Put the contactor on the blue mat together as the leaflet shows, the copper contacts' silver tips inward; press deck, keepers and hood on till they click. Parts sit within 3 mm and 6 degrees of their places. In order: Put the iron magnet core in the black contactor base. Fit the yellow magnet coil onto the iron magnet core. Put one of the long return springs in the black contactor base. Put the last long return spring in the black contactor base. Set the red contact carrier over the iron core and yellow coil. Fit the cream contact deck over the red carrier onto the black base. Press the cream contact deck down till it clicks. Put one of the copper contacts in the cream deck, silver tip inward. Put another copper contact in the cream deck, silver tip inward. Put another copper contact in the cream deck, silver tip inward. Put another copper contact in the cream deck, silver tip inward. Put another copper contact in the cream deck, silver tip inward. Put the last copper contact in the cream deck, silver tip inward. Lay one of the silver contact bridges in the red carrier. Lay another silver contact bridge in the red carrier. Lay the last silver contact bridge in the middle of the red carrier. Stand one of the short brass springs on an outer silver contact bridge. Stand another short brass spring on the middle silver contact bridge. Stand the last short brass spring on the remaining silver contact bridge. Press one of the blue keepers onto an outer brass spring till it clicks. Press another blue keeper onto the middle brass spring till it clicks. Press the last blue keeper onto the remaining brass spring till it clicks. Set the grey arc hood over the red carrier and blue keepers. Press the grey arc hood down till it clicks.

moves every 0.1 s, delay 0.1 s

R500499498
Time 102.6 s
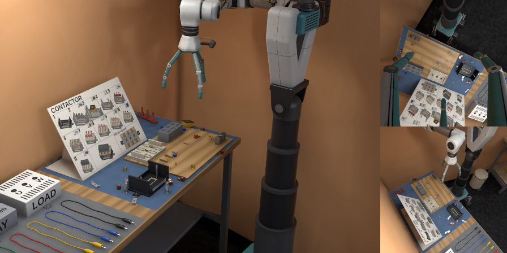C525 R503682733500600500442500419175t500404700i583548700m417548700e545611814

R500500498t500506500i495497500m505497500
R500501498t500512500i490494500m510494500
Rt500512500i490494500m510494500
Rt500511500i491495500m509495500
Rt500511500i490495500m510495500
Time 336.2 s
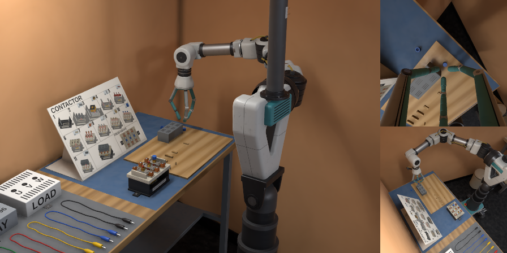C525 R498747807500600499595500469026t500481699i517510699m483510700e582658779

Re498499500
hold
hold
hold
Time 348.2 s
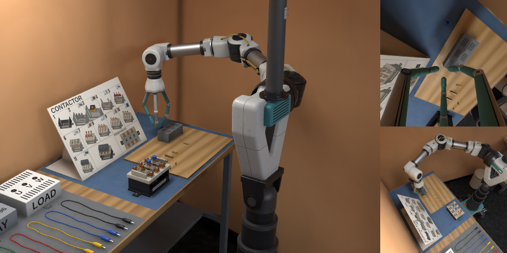C525 R470742784506600495587493452028t500480699i517510700m482511700e554655773

R503514572501505499500
R503517561501505499500
R502522545501505499500
R501526527501505499500
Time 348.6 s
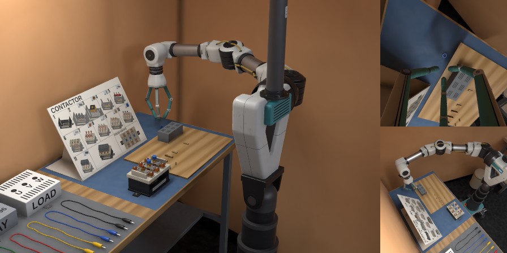C525 R471747809507600494584491447028t500480699i517510700m482511700e544662769

R500524513501504499500
hold
R501505499
hold
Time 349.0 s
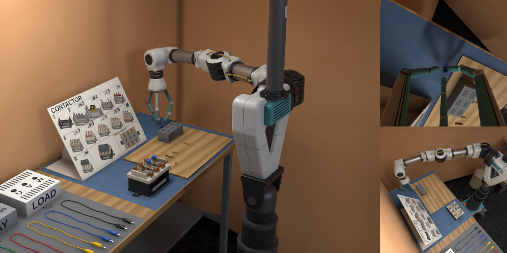C525 R472755817508599493581489443028t500480699i517510700m482511700e533671763

hold
hold
hold
R502498496
hold
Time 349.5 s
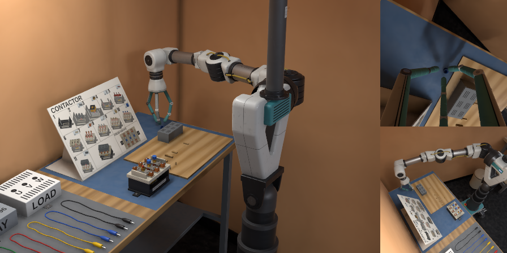C525 R471756818508599494581490442028t500480699i517510700m482511700e534671763

hold
R502498496
hold
hold
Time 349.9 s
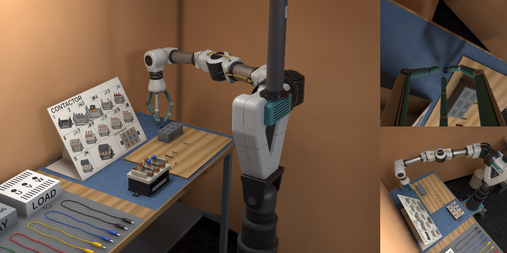C525 R471756817508599494581490442028t500480699i517510700m482511700e534671763

hold
R503502496
R503507495500501500500
R503512495
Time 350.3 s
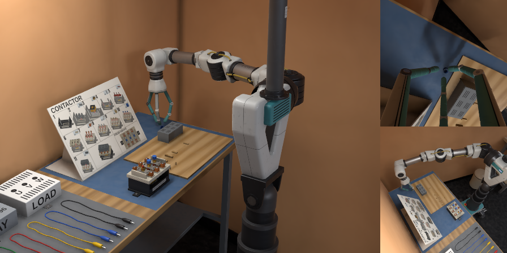C525 R472756817508600494581490442028t500480699i517510700m482511700e535671764

R502513496
R502511497
R502507497
R502503497
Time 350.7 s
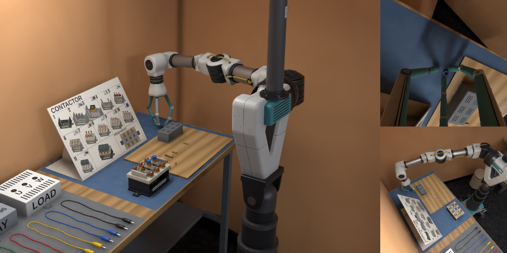C525 R472761817508599494581490442028t500480699i517510700m482511700e534674763

hold
hold
Rt500504500i496497500m504497500
hold
Rt500504500i496497500m504497500
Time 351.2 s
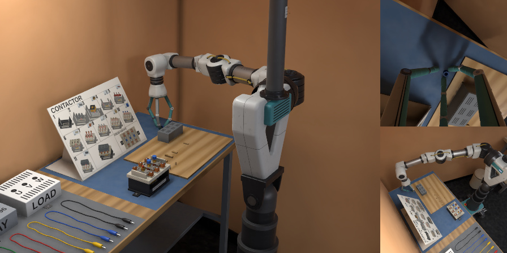C525 R472761817508599494581490442023t500482699i515509700m484509700e534674763

Rt500504500i497498500m503498500
Rt500502499i496498498m504498498
Rt500505499i491496497m508496497
Rt500504499i492496497m508496497
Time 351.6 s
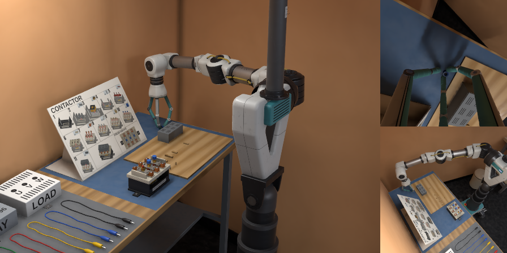C525 R472762817508599494581490442016t500486699i513507700m487507699e534674763

Rt500504499i491496497m509497497
hold
hold
Rm508498498
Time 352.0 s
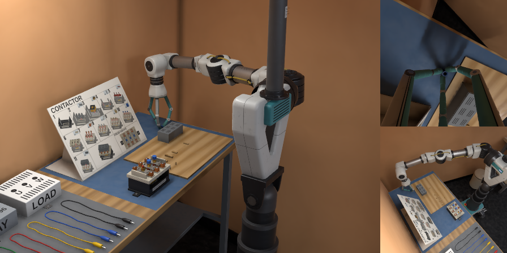C525 R472762817508599494581490442011t500490697i512504699m488504698e534674763

hold
hold
R502486497504501502500
R503475496507502504500
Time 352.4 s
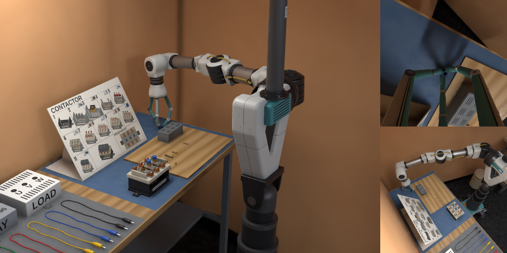C525 R472762817508599494581490442011t500490697i512504699m488504699e534674763

R504463494511504507500
R504459489514505509500
R502459482516506511500
R501465469518507513500
